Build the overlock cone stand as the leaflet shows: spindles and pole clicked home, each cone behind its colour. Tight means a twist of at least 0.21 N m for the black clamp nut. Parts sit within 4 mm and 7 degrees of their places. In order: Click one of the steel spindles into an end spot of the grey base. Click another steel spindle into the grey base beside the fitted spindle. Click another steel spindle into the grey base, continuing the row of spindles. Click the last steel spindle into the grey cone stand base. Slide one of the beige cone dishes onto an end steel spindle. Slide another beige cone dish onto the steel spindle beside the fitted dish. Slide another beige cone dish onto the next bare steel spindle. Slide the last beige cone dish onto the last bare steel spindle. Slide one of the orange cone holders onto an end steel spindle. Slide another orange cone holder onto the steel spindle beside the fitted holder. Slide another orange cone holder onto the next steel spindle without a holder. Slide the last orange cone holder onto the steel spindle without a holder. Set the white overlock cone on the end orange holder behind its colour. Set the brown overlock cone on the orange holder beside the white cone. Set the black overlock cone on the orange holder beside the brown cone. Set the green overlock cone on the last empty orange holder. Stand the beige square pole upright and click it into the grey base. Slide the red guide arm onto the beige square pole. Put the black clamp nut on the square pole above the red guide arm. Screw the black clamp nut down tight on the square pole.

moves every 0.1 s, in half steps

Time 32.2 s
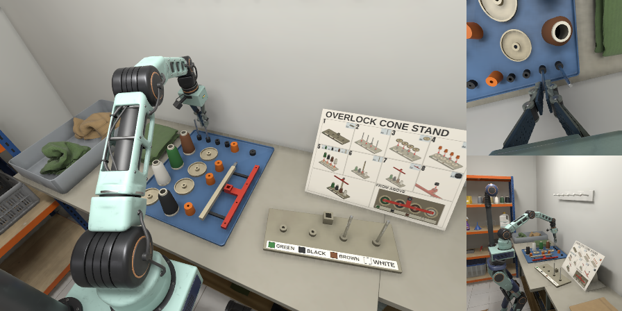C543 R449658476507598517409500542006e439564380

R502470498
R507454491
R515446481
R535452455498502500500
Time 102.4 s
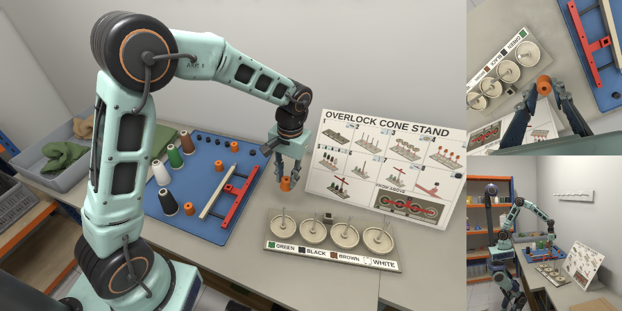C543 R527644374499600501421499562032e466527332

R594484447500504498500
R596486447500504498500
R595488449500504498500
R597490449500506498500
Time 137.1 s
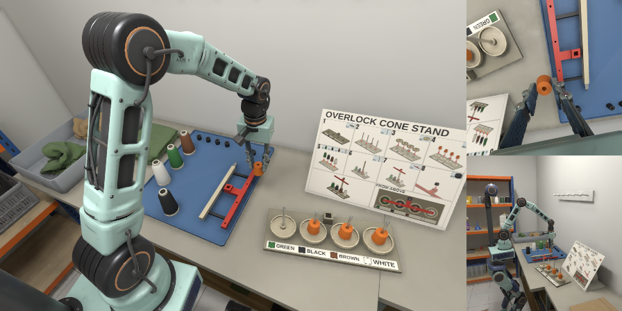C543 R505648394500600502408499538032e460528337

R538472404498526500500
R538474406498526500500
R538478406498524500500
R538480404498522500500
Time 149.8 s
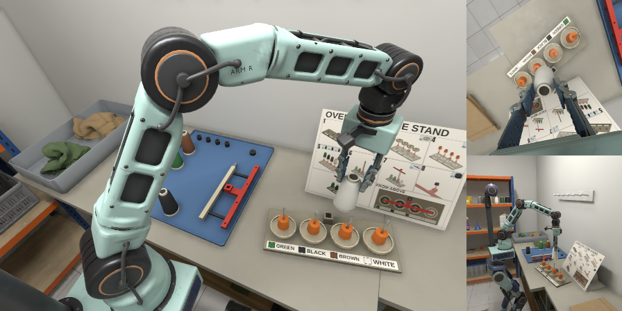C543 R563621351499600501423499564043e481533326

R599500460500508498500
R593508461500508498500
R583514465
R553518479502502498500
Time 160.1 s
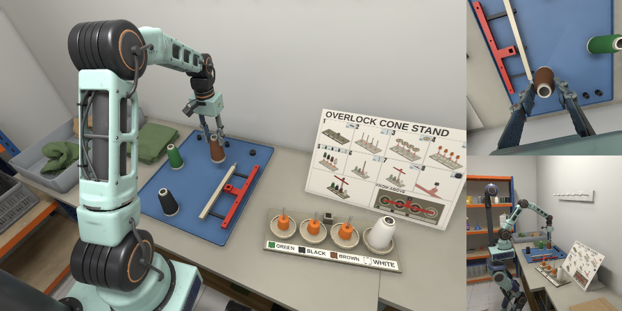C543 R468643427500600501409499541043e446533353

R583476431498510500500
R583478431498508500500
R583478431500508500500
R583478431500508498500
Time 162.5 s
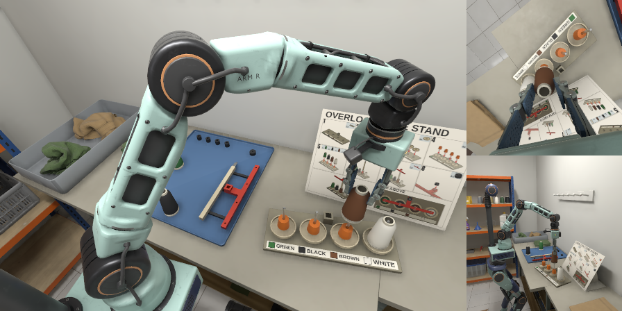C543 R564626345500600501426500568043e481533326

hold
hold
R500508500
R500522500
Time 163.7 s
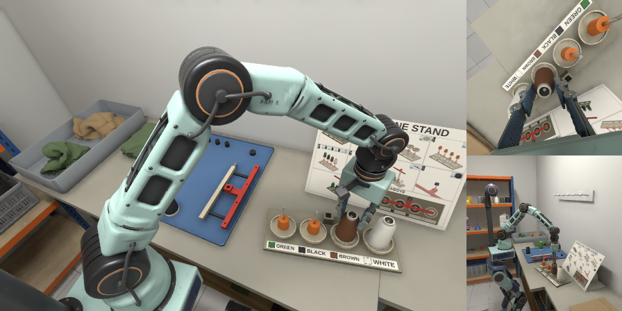C543 R564654345500600501427500568043e489540329

hold
hold
R500502500500500500515
hold
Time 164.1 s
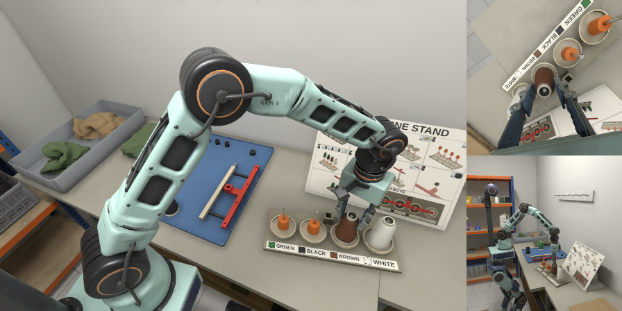C543 R564654345501600501427500568047e489541329

hold
hold
R498496500
R500484500
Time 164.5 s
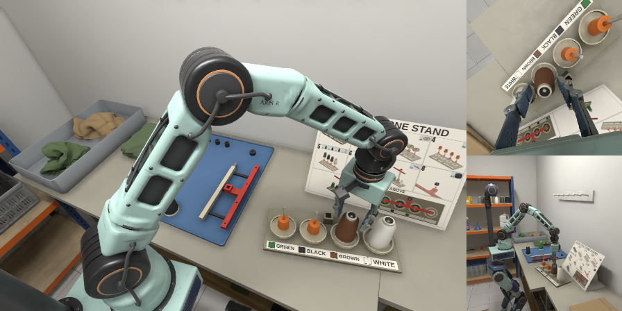C543 R564654345501600501427500568058e489541329

R498468500
R492458503
R481456505
R451464513498496500500
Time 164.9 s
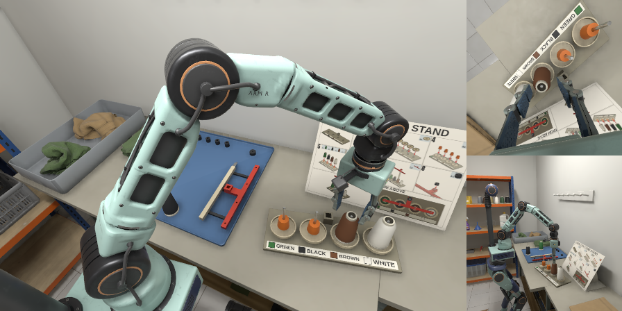C543 R561645346501600501426500568058e485537328

R422474518498494500500
R403482523500492502500
R397486524500490502500
R393488527500488502500
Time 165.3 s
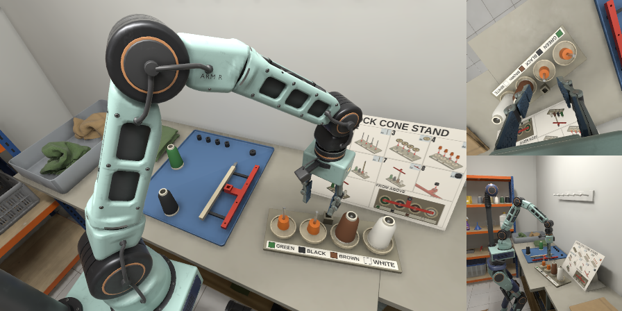C543 R540641352501600501422500562058e471527326

R391488527500486500500
R393490527500486502500
R393492527498488502500
R393494527498488502500
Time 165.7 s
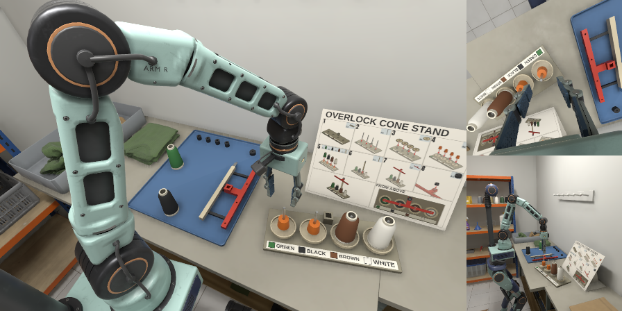C543 R516639358501600500416501554058e456520320

R393496527500486502500
R393496527500486502500
R393496527500488502500
R391498527500488502500
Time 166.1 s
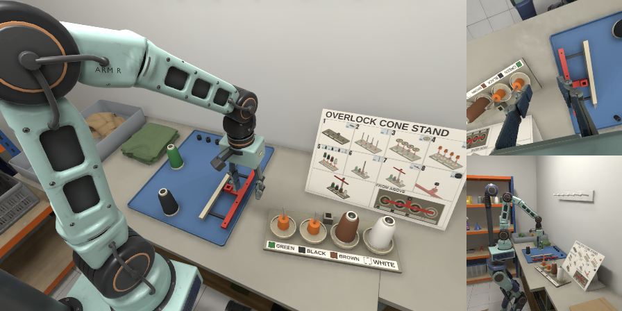C543 R492639364501600501411501546058e444517312

R393498527500488502500
R393498527500488502500
R393500527500486502500
R393502527500486502500
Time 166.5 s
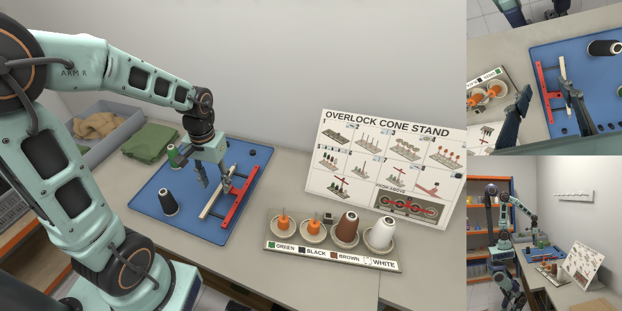C543 R468638370501600501407501536058e437516306

R393504527499488504500
R393506529501488504500
R393508529500488502500
R391510527500488502500
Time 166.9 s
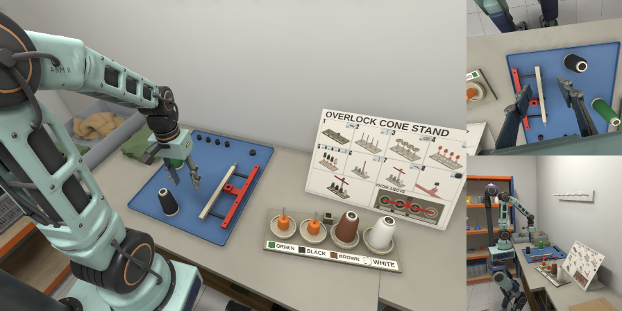C543 R445640376501600500404501528058e435516306

R393514527500488502500
R401522525500488502500
R411528526501492504500
R440532517501496504500
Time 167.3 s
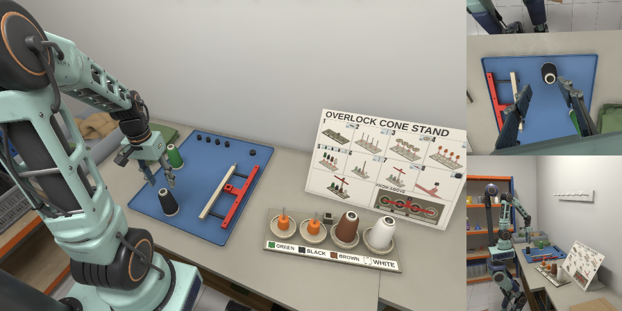C543 R424645381500600500402500521058e434517314

R473530507
R492518501
R498506502
hold
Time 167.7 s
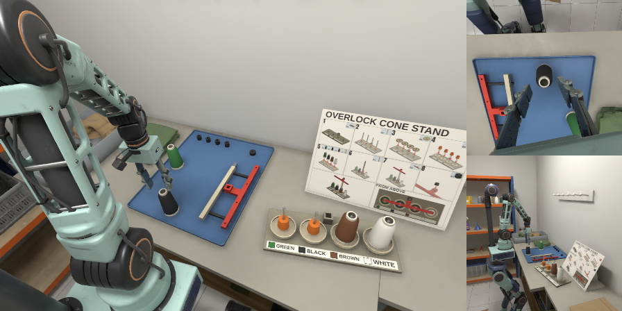C543 R422648381500600501402500520058e434518319

hold
R500510500
R500524500
R500542500
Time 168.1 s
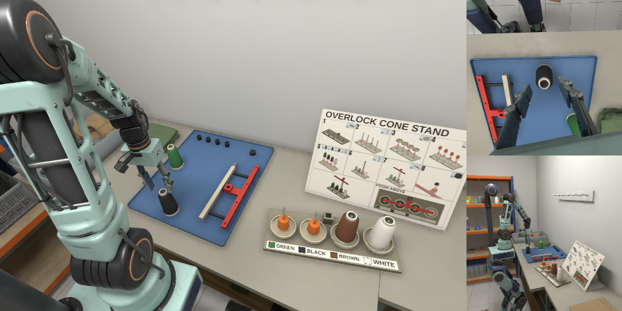C543 R422652382499600501402499520058e435518321

R500552502
R500544500
R500528500
R500514500
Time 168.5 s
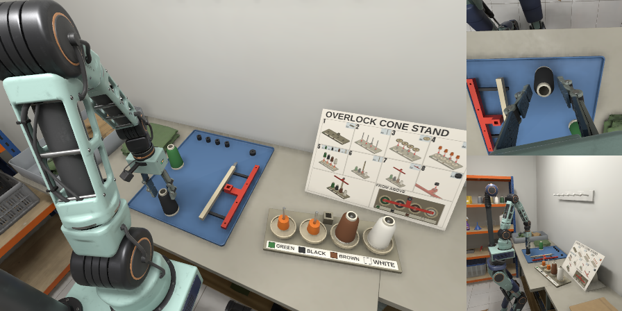C543 R422660382499600500402499521058e435520329

hold
hold
R500498500500500500481
hold
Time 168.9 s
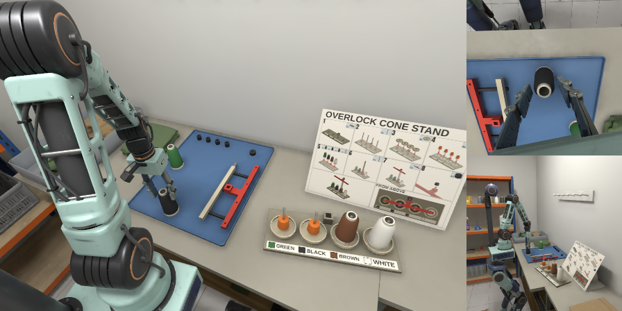C543 R422660382499600500402499520054e435521330

R500500500
hold
hold
hold
R500500500500500500494
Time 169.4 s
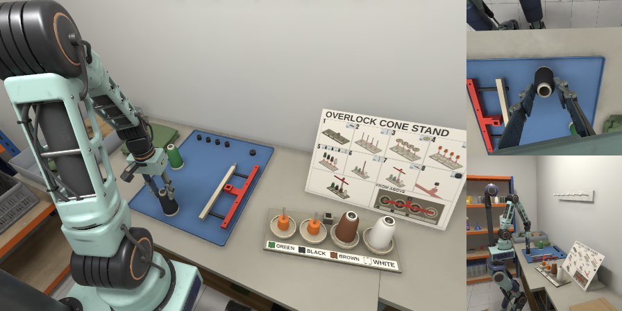C543 R422660382499600501402499521043e435520330

hold
hold
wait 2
R502486500
R510470498
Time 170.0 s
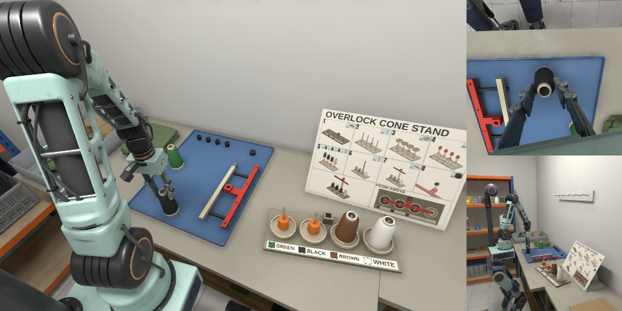C543 R422659382499600501402499521043e435520329

R535452492500502500500
R560444483500506500500
R581444478500510500500
R592450478500514498500
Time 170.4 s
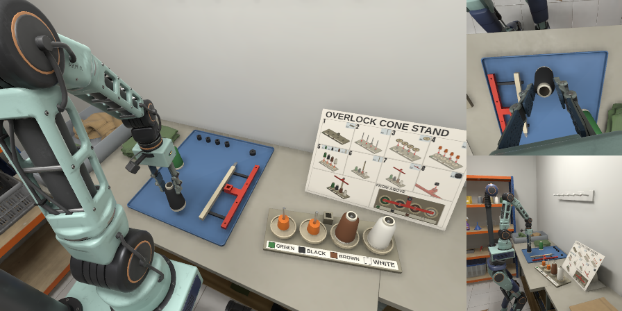C543 R434648378499600501403499525043e436517315

R597456477498514498500
R599460475498514498500
R599462475500514498500
R601464474500514498500
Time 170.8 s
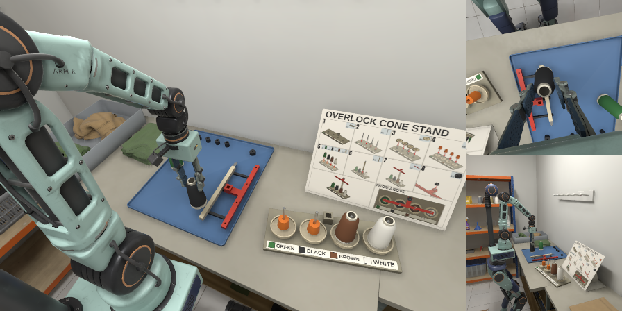C543 R456639373499600501406499535043e435516305

R601466474498514498500
R603468476498514498500
R603470476500514498500
R603472476500514498500
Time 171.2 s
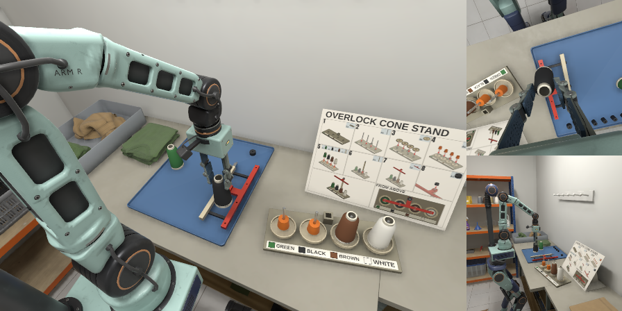C543 R478632367499600501410498544043e437516304

R603472474500514498500
R603474474500514498500
R603476474500514498500
R605478476500514498500
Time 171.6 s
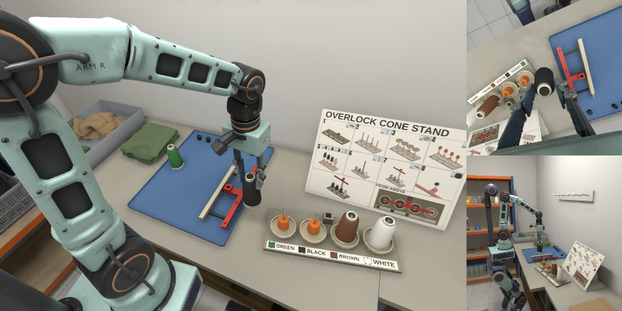C543 R501626361499600501416498554043e442516309

R603480476498514498500
R603482476500516498500
R605486474500516498500
R605492474500514498500
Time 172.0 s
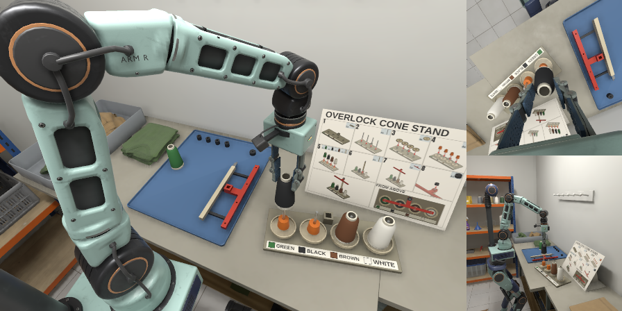C543 R524622355499600501422499563043e453519316

R597502477500510498500
R588510479500508498500
R556520486
R525524494
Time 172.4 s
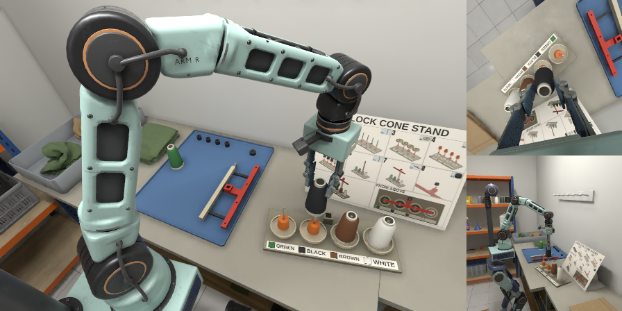C543 R542624351499600501426499568043e465524322

R506516499
hold
hold
hold
hold
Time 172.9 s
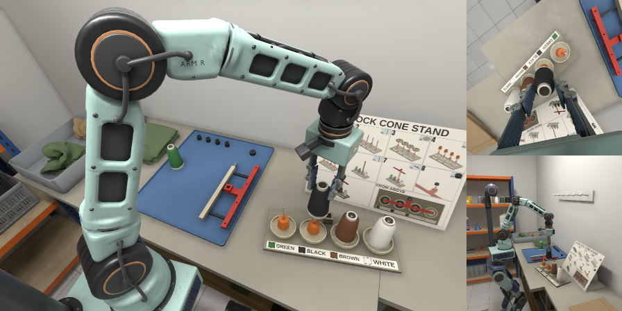C543 R543626351500600501426499568043e465524323

R498510500
R498522500
R500544500
R500564500
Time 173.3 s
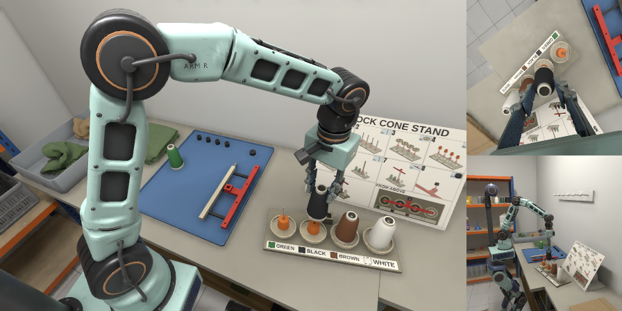C543 R542631351500600501426499568043e467525324

R500582500
R500586500
R500576500
R498556500
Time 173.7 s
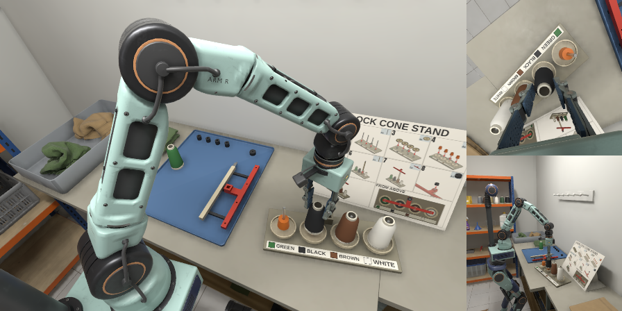C543 R543649351500600501426499568043e474530328

R498534500
R500518500
R500506500
hold
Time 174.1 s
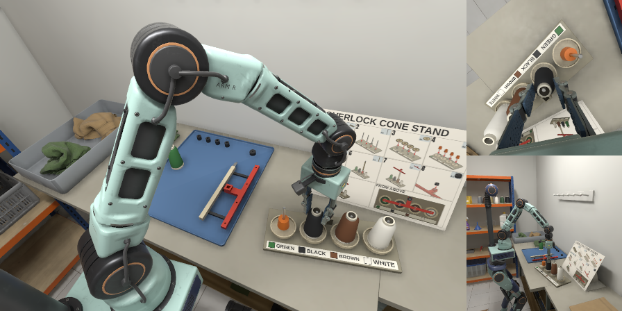C543 R542654351500600501426499568043e475531330

R500500500
hold
R500500500500500500515
hold
hold
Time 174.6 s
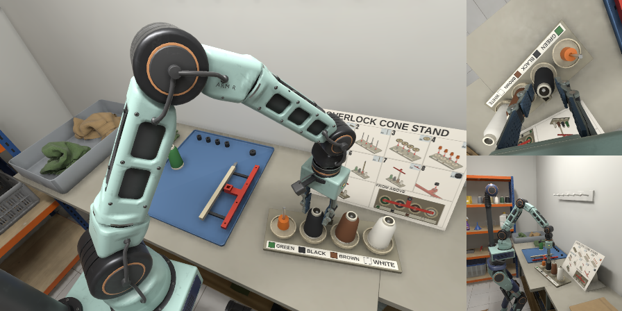C543 R542654351500600501426499568056e475531330

hold
R500498500
R500486500
R500472500
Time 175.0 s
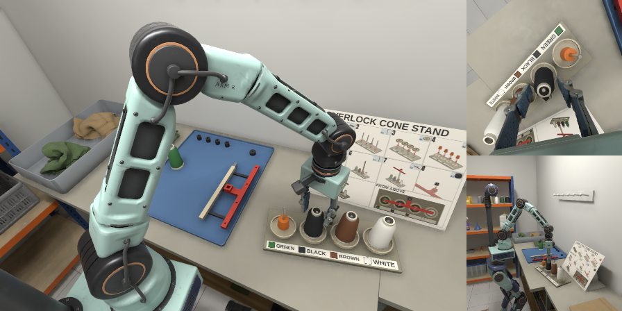C543 R542653351500600501426499568058e475531329

R494456503
R484448511
R458452530500498500500
R433466546500494500500
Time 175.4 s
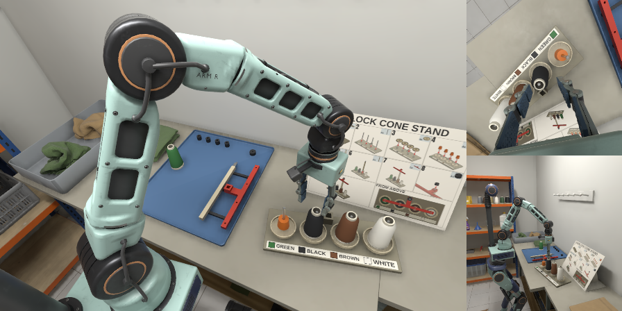C543 R538643354500600501426499567058e468526327

R419478557500490500500
R413484562500490500500
R413490560498490502500
R413494560498488502500
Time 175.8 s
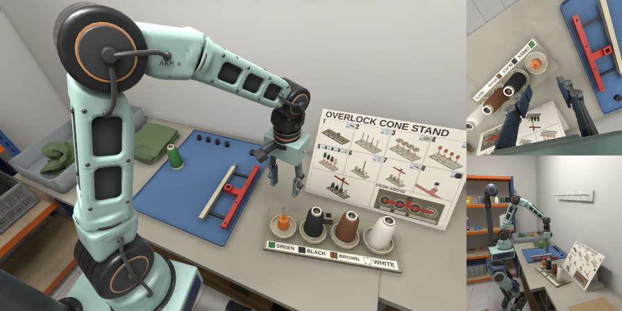C543 R519639367501600501421500562058e457522325

R413496562500488502500
R413496562502488502500
R413498560500490502500
R413500562500490500500
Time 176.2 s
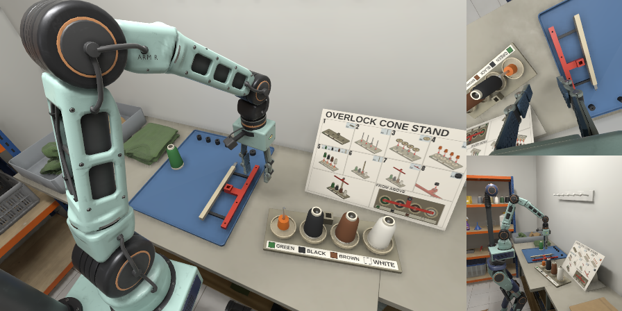C543 R500638380500600501416500555058e451521325

R411500562500488500503
R411502562500488502503
R413502562500488502500
R413504562500488502500
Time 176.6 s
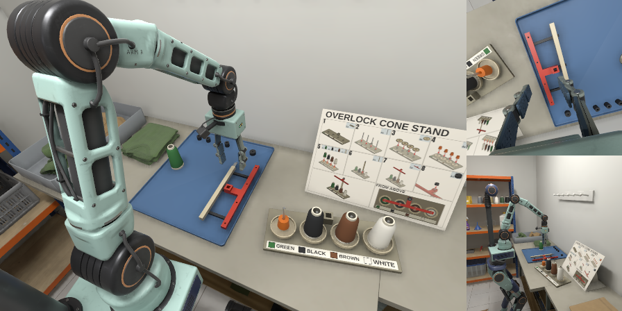C543 R481639394500600500412500547061e446521329

R413504562502490500500
R411504562502490500500
R413504562500488502500
R413506562500488502500
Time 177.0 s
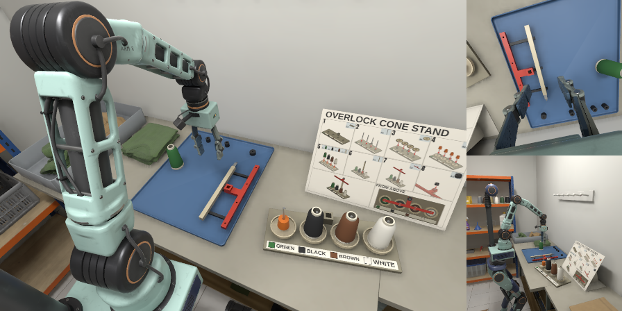C543 R462639408500600500408500539061e443523336

R415508561502488502500
R413508560502488502500
R413510560500490500500
R411512562500490500500
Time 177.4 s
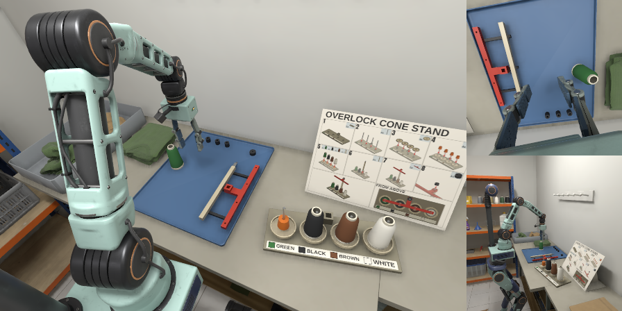C543 R443641421500600500405500532061e438528345

R413512562502488500500
R415514559502488502500
R419518557502492502500
R431520549500496500500
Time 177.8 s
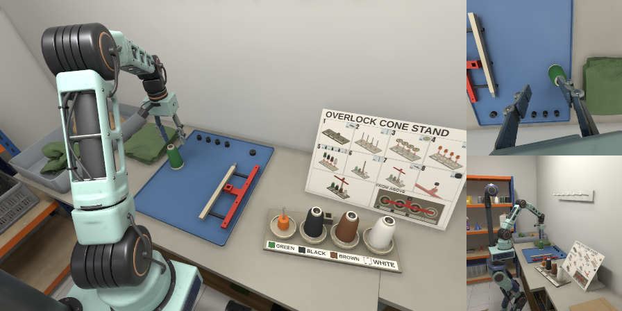C543 R424644435500600500403500524061e432535356

R455520532
R476520516502498502500
R493512505
hold
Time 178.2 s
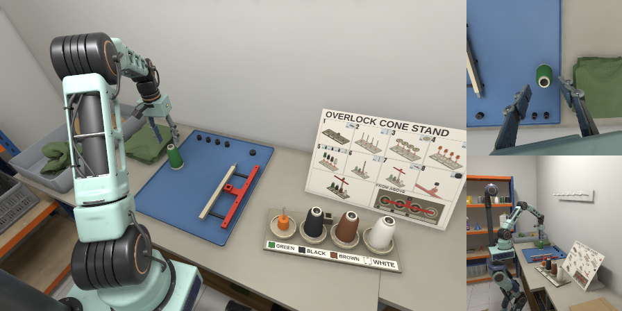C543 R417648439500600500403500523061e429539361

hold
hold
R502510500
R500524500
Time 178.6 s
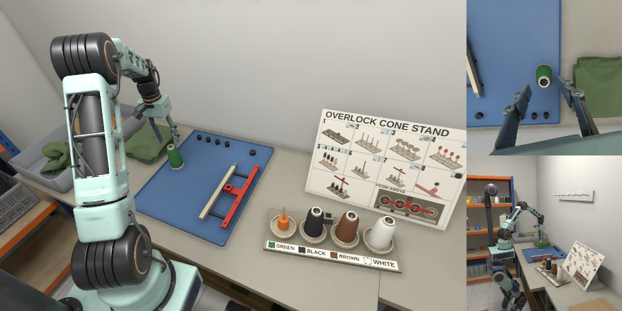C543 R417649439499600501403499523061e430539361

R500542500
R500552500
R502544500
R500530500
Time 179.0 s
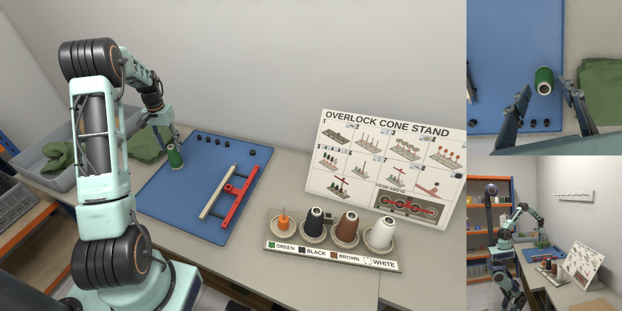C543 R418659439499600500403499523061e429543365

R500512500
R500504500
hold
R500500500500500500478
hold
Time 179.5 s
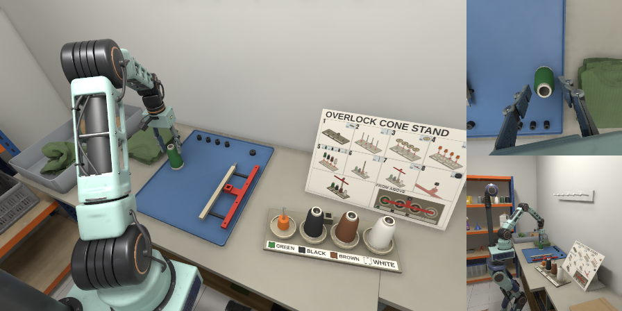C543 R418660439499600501403499523061e429543366

hold
hold
hold
hold
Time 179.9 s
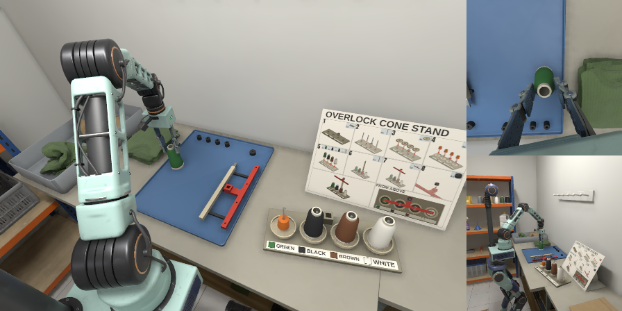C543 R418660439499600501403499523043e429543365

R500500500500500500495
hold
hold
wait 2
R502488500
